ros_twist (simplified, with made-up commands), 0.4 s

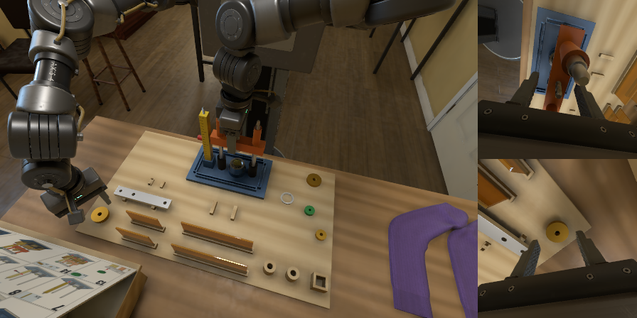R 658 -291 862, -4 -7 -100, 87 -50 0, 60. L 416 17 964, 0 0 -100, 100 0 0, 60. Base. Camera 829 128 1442, -59 -14 -80, -26 96 2

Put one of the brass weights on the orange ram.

right_twist: {linear: {x: 0.000, y: 0.000, z: 0.000}, angular: {x: 0.00, y: 0.00, z: 0.00}}
right_gripper: {position: 0.060}
left_twist: {linear: {x: -0.001, y: 0.003, z: 0.178}, angular: {x: 0.00, y: 0.00, z: 0.02}}
left_gripper: {position: 0.060}
cmd_vel: {linear: {x: 0.000, y: 0.000}, angular: {z: 0.000}}
